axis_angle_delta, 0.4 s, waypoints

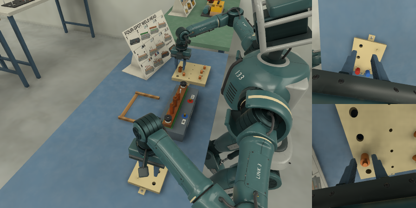R 427 -336 51, -1 0 -100, -100 0 1, 36. L 329 402 121, 0 1 -100, 100 1 0, 35. Base. Camera 184 723 736, 26 -69 -68, -94 -35 -1

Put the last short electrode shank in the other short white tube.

right position: 0.0 0.0 -0.5; rotation: -0.73 -0.36 -0.58 0.5
left position: 0.0 0.0 0.0; rotation: -0.85 -0.26 -0.45 0.2
base: 0.0 0.0 0.0
